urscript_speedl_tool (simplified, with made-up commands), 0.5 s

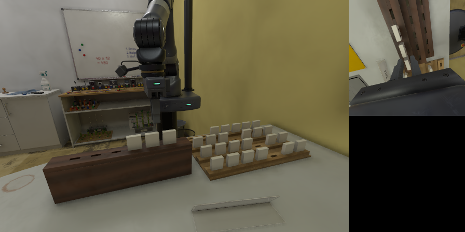R -60 154 439, 0 100 0, -27 0 96, 21. Base. Camera 359, -1 32 95, 100 3 0

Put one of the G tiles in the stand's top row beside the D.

speedl(in_tool([-0.229, 0.029, 0.078, 0.00, 0.00, 0.00]), a=5)
rq_move(206)
set_base([0.000, 0.000, 0.000])
